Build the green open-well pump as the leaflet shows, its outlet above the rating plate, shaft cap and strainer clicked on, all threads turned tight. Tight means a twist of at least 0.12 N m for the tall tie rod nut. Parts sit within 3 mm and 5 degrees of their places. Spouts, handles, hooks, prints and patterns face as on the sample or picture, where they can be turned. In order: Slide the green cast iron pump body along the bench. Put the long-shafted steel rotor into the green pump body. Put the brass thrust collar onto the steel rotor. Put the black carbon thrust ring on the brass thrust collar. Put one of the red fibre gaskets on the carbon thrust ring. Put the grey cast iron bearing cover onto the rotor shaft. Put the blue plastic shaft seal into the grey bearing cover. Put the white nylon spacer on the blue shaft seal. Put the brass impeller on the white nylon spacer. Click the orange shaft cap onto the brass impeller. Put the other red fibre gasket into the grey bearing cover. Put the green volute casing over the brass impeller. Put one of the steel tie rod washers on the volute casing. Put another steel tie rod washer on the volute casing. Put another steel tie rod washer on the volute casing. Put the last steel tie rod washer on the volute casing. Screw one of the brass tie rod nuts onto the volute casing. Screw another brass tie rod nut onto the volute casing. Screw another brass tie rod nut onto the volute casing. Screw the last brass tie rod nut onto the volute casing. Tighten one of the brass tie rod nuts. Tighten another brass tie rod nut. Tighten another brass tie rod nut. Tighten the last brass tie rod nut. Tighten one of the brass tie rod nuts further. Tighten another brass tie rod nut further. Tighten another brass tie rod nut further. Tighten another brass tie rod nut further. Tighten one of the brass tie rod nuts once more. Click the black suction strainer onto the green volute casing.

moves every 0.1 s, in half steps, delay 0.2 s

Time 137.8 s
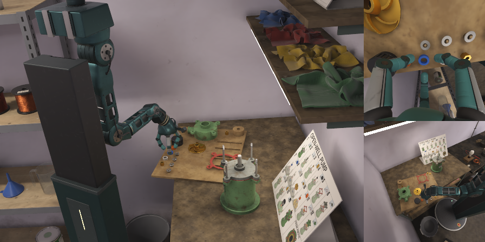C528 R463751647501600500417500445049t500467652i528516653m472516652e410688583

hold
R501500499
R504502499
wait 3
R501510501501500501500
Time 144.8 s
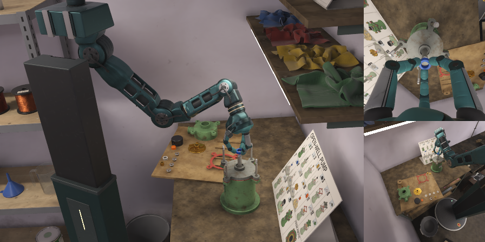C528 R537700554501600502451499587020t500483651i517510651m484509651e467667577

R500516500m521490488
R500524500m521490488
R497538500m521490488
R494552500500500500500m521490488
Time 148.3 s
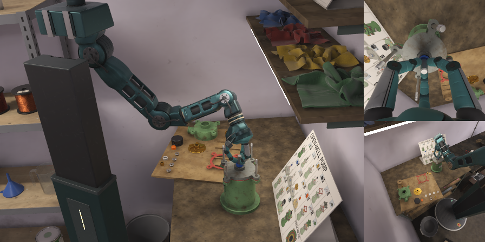C528 R536710553500600501451500587014t500484651i513507651m487508651e464670577

R499510501
R499512501i498499499
R497516500t500503499i497498499m503498499
R497518500
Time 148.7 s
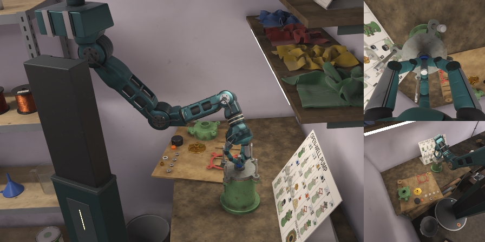C528 R536711553500600500451500587013t500485652i513507651m488507651e464670578

R497522500t500504498i496498498m504498498
R499524501i496498499m504498499
R499524501
R497524500
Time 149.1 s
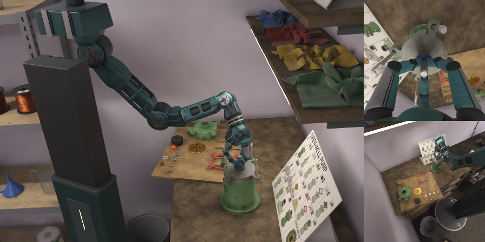C528 R536712553500600500450500587012t500485651i512507650m488507650e464670578

R497524500501500504500
R496526501
hold
hold
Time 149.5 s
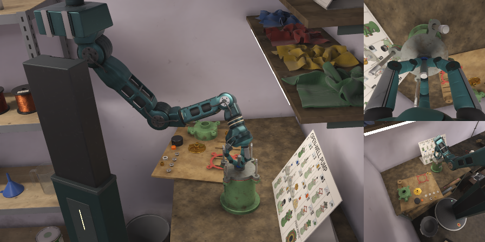C528 R536713553500600500450500587012t500485651i512507650m488507650e464670578

hold
R497516500500500503500t500502499i498499499m502499499
R497508500t500500501i499500500m501500500
R500500500500500500500t500499500i501501500m499500500
R500492500t500498500i502501500m498501500
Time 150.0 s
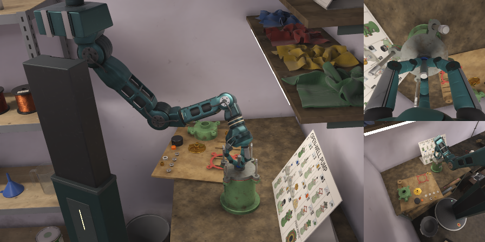C528 R536713553500600500450500587012t500485652i512507650m488507650e464670578

R497480500t500498499i502501500m498501500
R499464499t500497500i502501500m498501500
R500442500t500494500i505503501m495503501
R500426503t500494501i505503502m494503502
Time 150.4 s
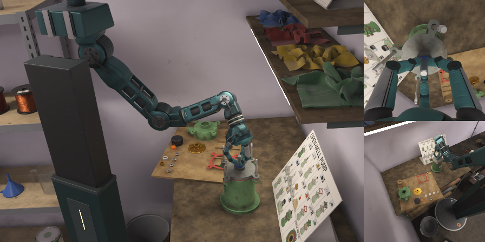C528 R536709553500600500450500587017t500482651i514508650m486508650e464670578

R493428510i505503502
R482442518500496500500i503502501m497502501
R459464541500492500500
R438482562501490501500
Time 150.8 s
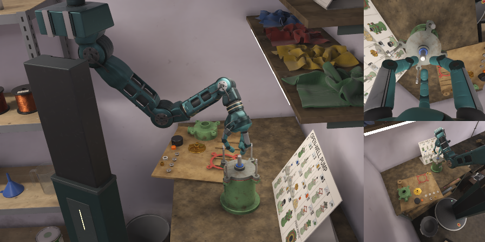C528 R535697554500600500450500587029t500476652i519511652m481511652e467668577

R424498577500490503500
R420508581499488501500
R420518581500488500500
R423524581501490501500
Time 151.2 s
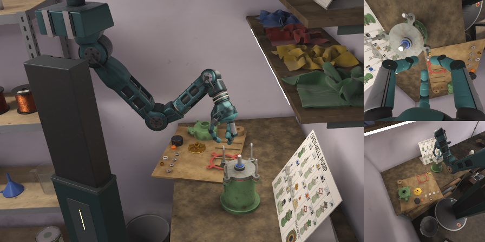C528 R522693567500600500444500583031t500476652i520512652m479512652e460673583

R424530579501490501500
R424534579501490501500
R424536579501492501500
R425538578501492501500
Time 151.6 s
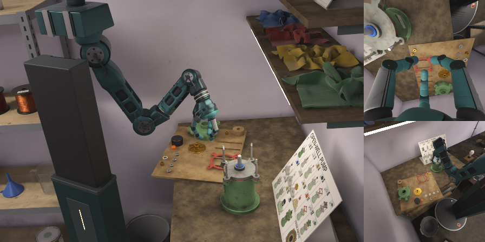C528 R505698584501600500438501578031t500476652i521512652m479512652e445681589

R428544578501492501500
R430546577501494501500
R431550575501496501500
R432554574501496501500
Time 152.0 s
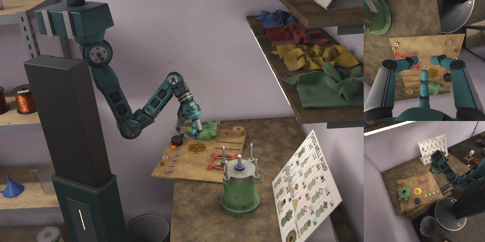C528 R490707600501600500433500574031t500476652i521512652m479512652e429686592

R434558572501496501500
R434560572501496501500
R437564570
R439570567
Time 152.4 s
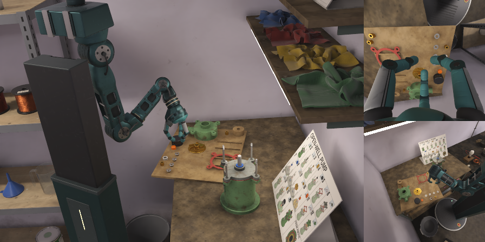C528 R475718615500600500431500573031t500476652i521512652m479512652e418688590

R444576562
R449582557
R459584547
R472582534
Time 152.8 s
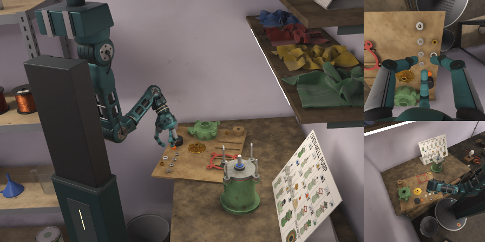C528 R463733629500600500431501572031t500476652i521512652m479512652e414688588

R485566518
R494546509
R500524503
R500508500500500500500
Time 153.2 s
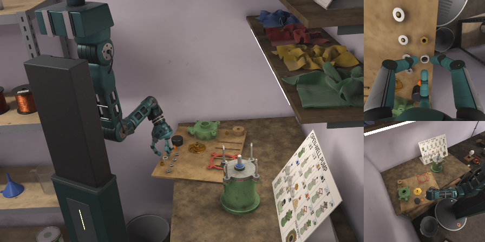C528 R457749635500600500431500572031t500476652i521512652m479512652e414688589

hold
hold
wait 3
R501508501
R503518503
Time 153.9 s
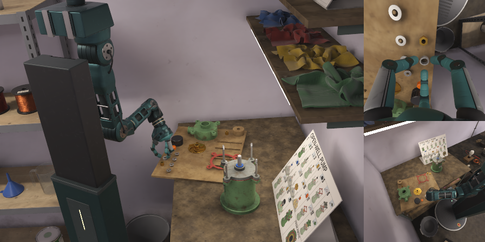C528 R457751635500600500431500572031t500476652i521512652m479512652e414688589

R500520503
R499518501
R500512500
R500506500
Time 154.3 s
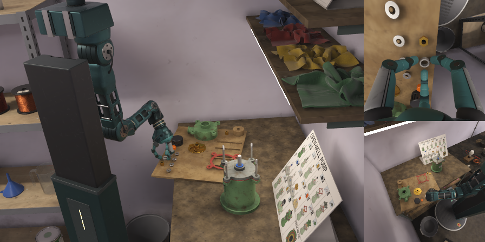C528 R457754636500600500431500572031t500476652i521512652m479512652e415688590

hold
Rt500499500i501500500
Rm499501500
hold
Rt500502500i499499500m502499500
Rt500504500i497498500m503498500
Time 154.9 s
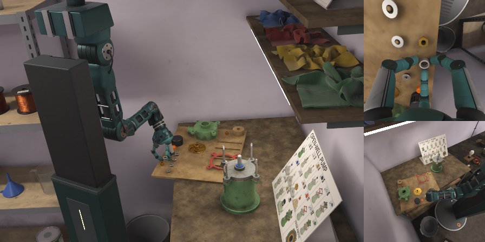C528 R457755636500600500431500572031t500476652i521512652m479512652e415688590

hold
Rt500504500i497498500m504498500
Rt500504500i497498500
Rt500504500i497498500m504498500
Rt500501500i499499500m501499500
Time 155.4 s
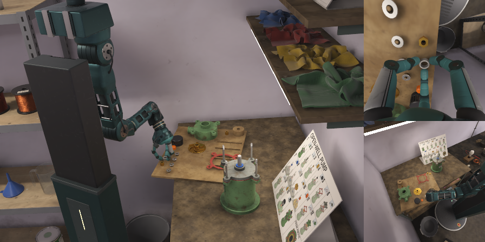C528 R457755636500600500431500572024t500480652i518510652m482510652e415688590

Rt500502499i496498498m504498498
Rt500506497i492496496m508495496
Rt500508496i490494494m510494494
R500500500i491495496m510494495
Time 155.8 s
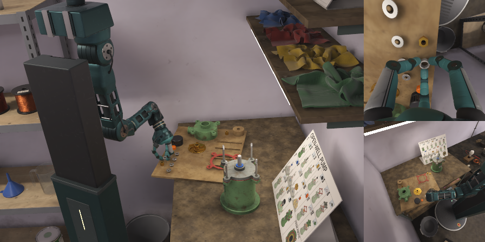C528 R457755636500600500431500572020t500482652i516509652m484509652e415688590

R501488499
R503470497
R508446491500502500500i491495496
R515428484
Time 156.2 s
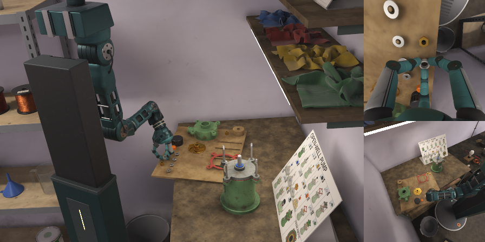C528 R457753635500600500431500572018t500483651i515509651m485509652e415688590

R530418470500502500500
R541416459500504500500
R551420449
R556426443500504500500
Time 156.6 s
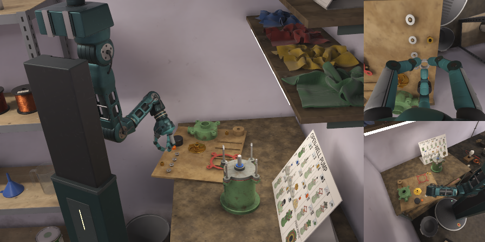C528 R462738631500600500432500573018t500483651i515509651m485509652e414688589

R562432438499506499500
R563438436497506500500
R565442435497504500500
R566446433499504499500
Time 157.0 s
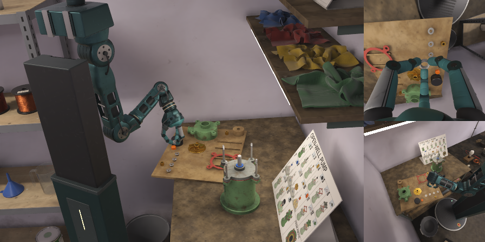C528 R474723619500600501435500576018t500483651i515509651m485509652e416688589

R568448432499506499500
R568450429500506500500
R568452429500506500500
R570456429499506499500
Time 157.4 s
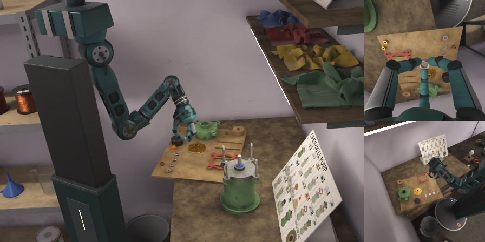C528 R488712605500600500437499578018t500483651i515509651m485509652e424687592

R570458429499506499500
R570460426499506499500
R570462426499506499500
R570464426499506499500
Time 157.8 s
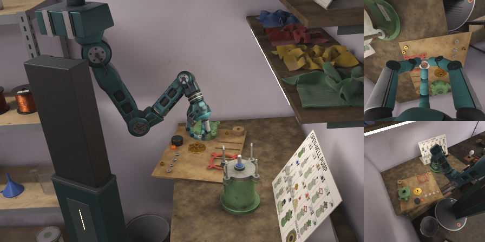C528 R503702590500600501441499581018t500483651i515509651m485509652e438683592

R572468425499508499500
R573470423499508499500
R573474423500508500500
R572478425500506500500
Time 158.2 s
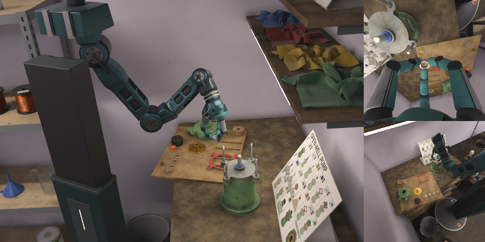C528 R520694572500600500446500584018t500483651i515509651m485509652e457675586

R566490430499506499500
R556500440
R538514459499504499500
R520520480
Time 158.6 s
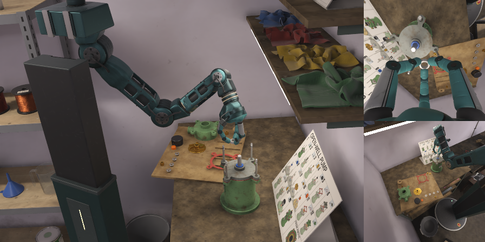C528 R534692557499600500449499586018t500483651i515509651m485509652e468666579

R506516494
R500506500
hold
hold
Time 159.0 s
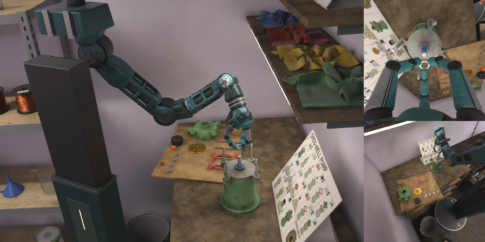C528 R537695554499600500450500587018t500483651i515509651m485509652e469665578

hold
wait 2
R497512494501500499500
R494526489503500497500
R494534492
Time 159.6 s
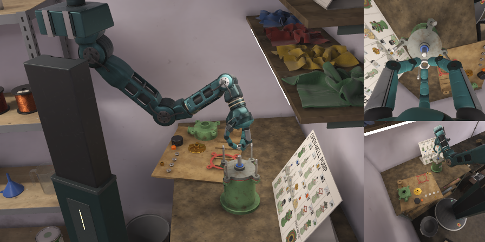C528 R537695555500600500450500587018t500483651i515509651m485509652e469666578

R497530494
R499522499
R500516500
R500516503
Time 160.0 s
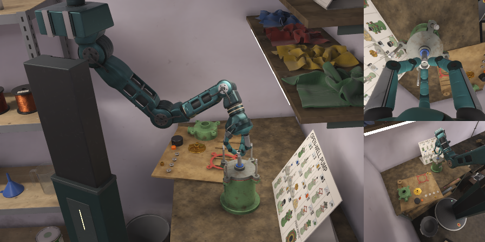C528 R536701553501600501450499587018t500483651i515509651m485509652e466668577

R500520500
R500532500
R499540499
R500538500
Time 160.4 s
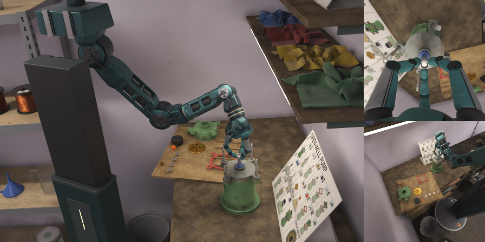C528 R536705553501600501450499587018t500483651i515509651m485509652e465669577

R500530500
R500516500
hold
hold
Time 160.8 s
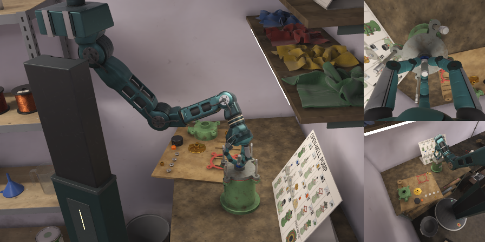C528 R536713553501600501450499587018t500483651i515509651m485509652e463670577

R500500500t500504498i493497497m507495496
R500502500t500501500i498499499m503498499
Rt500499500i501500500m499500500
Rt500499500i501501500m499501500
Rt500498500i501501500m498501500
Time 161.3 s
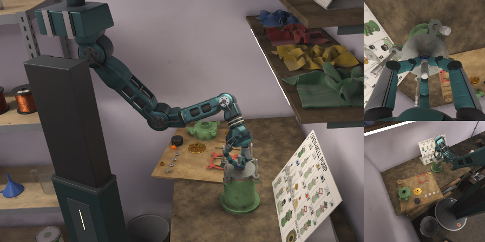C528 R536713553501600501450500587020t500482652i516509652m484509652e463670577

R500498500t500498500i502501500m498501500
R500486500t500495500i505503500m496503500
R500468500t500494500m496503500
R500444500
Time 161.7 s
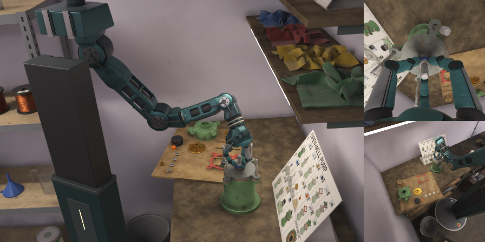C528 R536713553501600501450499587024t500480652i518510652m482510652e463670577

R499428501t500497501i502501501
R496430507501498501500
R494440517m499501500
R485460544500494500500
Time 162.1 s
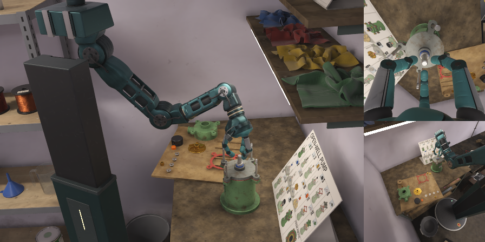C528 R536701553501600501450500587035t500474652i522513652m478513652e466669577

R473478569500488500500
R465496592499484501500
R462506601499482501500
R459516603500482500500
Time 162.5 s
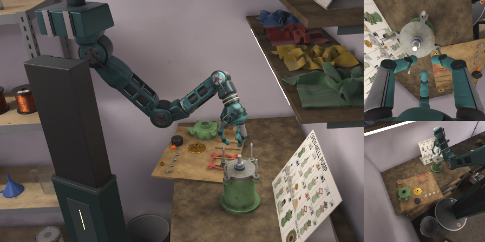C528 R532693563501600502445499583036t500474653i523513653m477513652e466669580

R462522601501482501500
R462526601501482501500
R464530599500484500500
R464534599500484500500
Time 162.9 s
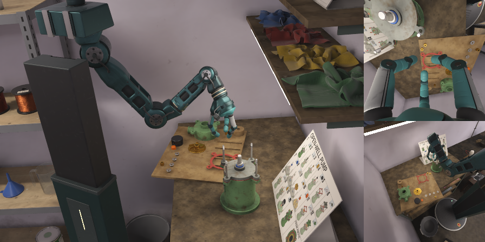C528 R524697585501600501434500575036t500474653i523513653m477513652e458675590

R464536599500484500500
R462538598501482501500
R464542593501484501500
R465546592500484500500
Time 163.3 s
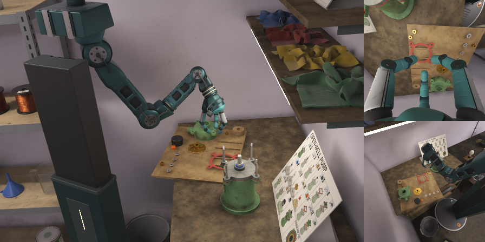C528 R516704606501600500426501567036t500474653i523513653m477513652e449679597

R466548593500484500500
R465550592501484501500
R466556591501484501500
R468560586500486500500
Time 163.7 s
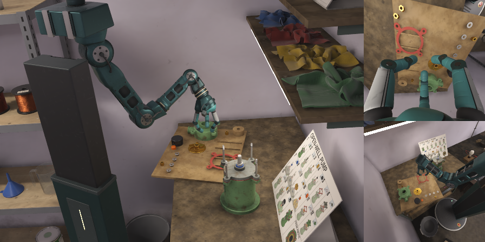C528 R508713625501600500418500558036t500474653i523513653m477513652e442681603

R469564582500486500500
R471570578500486500500
R473576572503488500500
R479578555503490500500
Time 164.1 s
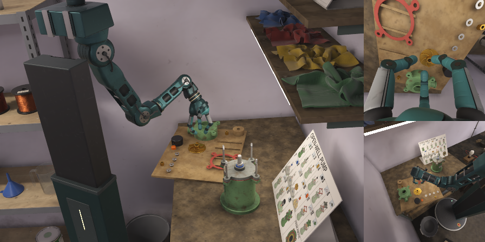C528 R500729645500600499412501547036t500474653i523513653m477513652e437681609

R486578540
R492564523500496500500
R497544508
R500522500
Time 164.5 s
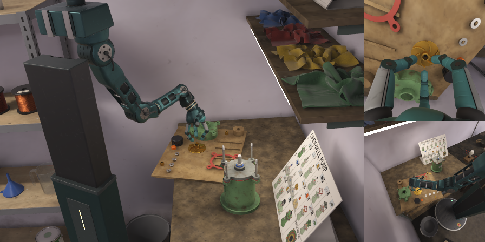C528 R497744654500600500410500543036t500474653i523513653m477513652e437679613

hold
hold
hold
hold
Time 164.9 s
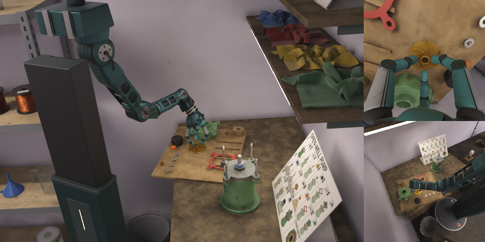C528 R497747654500600500409500543036t500474653i523513653m477513652e437679613

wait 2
R497510500
R497520500
R497524500
R499520501
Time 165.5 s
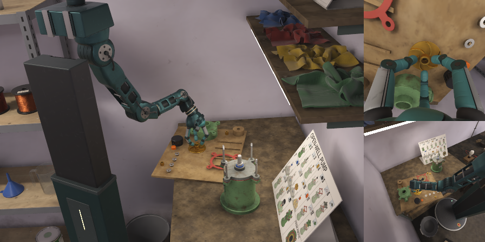C528 R496749654500600500410500543036t500474653i523513653m477513652e437679613

R500514500
R500508500
hold
hold
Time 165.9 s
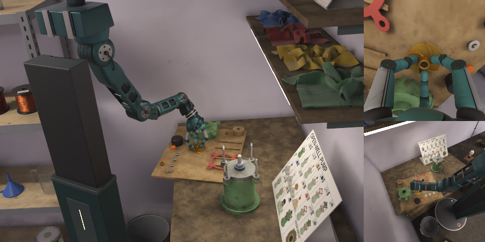C528 R496752654500600500409500543036t500474653i523513653m477513652e438679614

hold
Rt500506500i495497500m504498501
Rt500512500i490494500m509495501
Rt500508500i493496500m510494500
Rt500505497i492495496m507496496
